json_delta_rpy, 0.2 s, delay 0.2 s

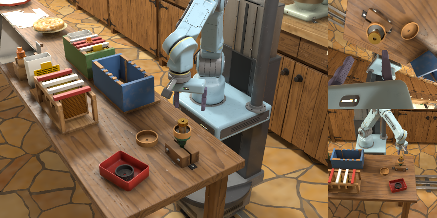R 467 328 1018, 0 0 -100, 69 -72 0, 71. Base. Camera 1089 1165 1657, -47 -70 -53, -83 56 0

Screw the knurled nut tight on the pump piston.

{"arm": {"position": {"x": -0.3, "y": -0.2, "z": 1.3}, "grip": 0.99}}
